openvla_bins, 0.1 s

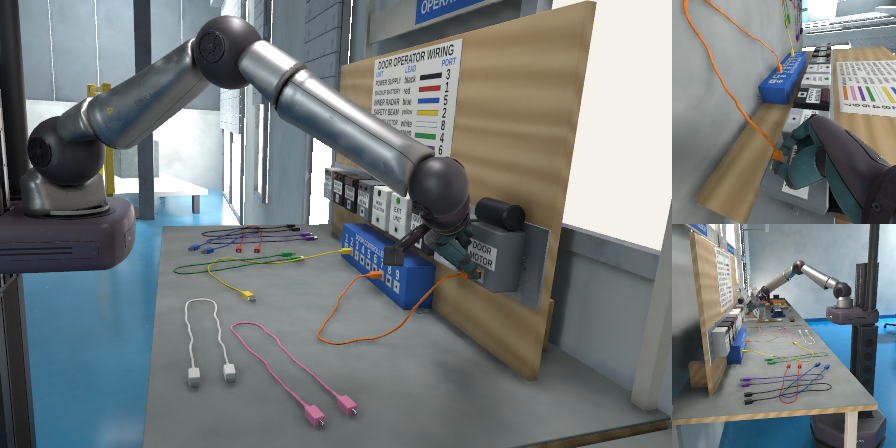R 220 75 800, 65 66 37, -31 -22 93, 2, tips 17 34 123, 16 58 126, 7 45 63, -10 43 56, -22 41 51. Base. Camera 392, 6 -98 -21

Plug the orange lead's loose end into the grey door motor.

128 128 128 128 128 128 0 128 128 128 128 128 128 128 128 128 128 128 128 128 128 128 128 128 128
